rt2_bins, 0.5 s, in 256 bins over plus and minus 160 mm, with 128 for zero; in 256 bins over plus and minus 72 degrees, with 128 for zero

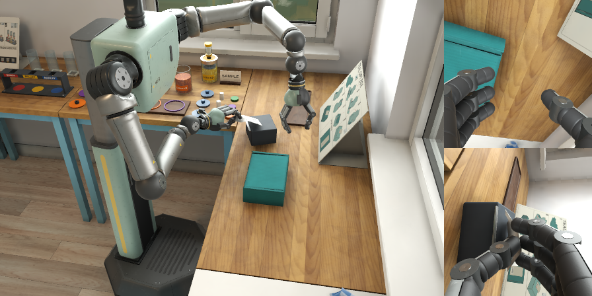R 318 234 928, 51 82 -24, 12 21 97, 0, tips 0 -6 144, 23 2 145, 0 8 147, -23 2 145. L 593 132 995, 13 -22 -97, 93 36 4, 52, tips 0 36 145, 23 -34 147, 0 -34 146, -23 -34 146. Base. Camera 795 -1232 1913, -28 75 -60, 95 32 -3

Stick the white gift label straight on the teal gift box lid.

0 177 55 157 131 139 112 255 128 128 128 128 128 128 128 128 128 128 128 128 128 128 128 128 128 128 148 128 128 128 128 128 128 128 128 128 128 128 128 128 128 128
